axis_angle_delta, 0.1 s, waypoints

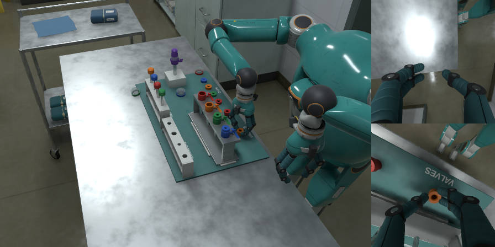R 342 -79 37, 0 1 -100, -52 86 1, 17, tips 0 -17 145, 12 16 146, -12 18 147. L 400 337 251, 1 0 -100, -99 17 -1, 34, tips 0 26 145, 12 -25 147, -12 -25 146. Base. Camera 857 822 945, -23 -72 -65, -95 31 0

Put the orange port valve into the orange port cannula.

right position: 1.0 -0.3 5.7; rotation: 0.29 -0.06 -0.96 0.8; gripper: 0.3; thumb: 0.0 1.1 -0.4; index: 0.0 -0.6 -0.2; middle: 0.0 -1.1 -0.3
left position: 0.1 0.0 0.1; rotation: 0.75 0.12 -0.65 0.5; gripper: 3.4; thumb: 0.0 -0.1 0.0; index: 0.0 0.0 0.0; middle: 0.0 0.0 0.0
base: 0.0 0.0 0.0
